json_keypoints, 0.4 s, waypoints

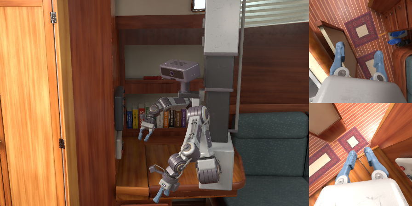R 390 -145 1071, 28 60 -75, 95 -27 14, 18. L 238 345 996, 37 -9 -93, -43 -90 -9, 72. Base. Camera 105 1736 1777, 11 -96 -26, -99 -12 0
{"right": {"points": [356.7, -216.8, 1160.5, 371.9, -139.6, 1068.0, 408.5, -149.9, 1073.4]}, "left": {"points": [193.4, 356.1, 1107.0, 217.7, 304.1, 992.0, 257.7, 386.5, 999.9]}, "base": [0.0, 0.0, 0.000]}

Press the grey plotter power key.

{"right": {"points": [335.0, -293.0, 1198.6, 393.8, -213.9, 1129.4, 410.3, -224.7, 1134.0]}, "left": {"points": [193.5, 355.9, 1107.0, 217.7, 304.0, 991.9, 257.7, 386.5, 999.9]}, "base": [-0.1, -0.1, 0.000]}
